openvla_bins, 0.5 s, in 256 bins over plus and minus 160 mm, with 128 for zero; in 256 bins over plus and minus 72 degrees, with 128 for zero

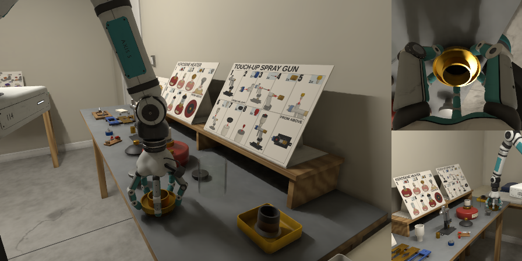R -102 188 651, 1 95 30, -98 -4 17, 90, tips 0 -54 146, 51 -16 146, 31 43 146, -31 43 146, -51 -16 146. Camera 402, -1 -95 -30

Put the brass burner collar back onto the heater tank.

127 97 128 128 125 127 122 128 128 128 128 128 128 128 128 128 128 128 128 128 128 128
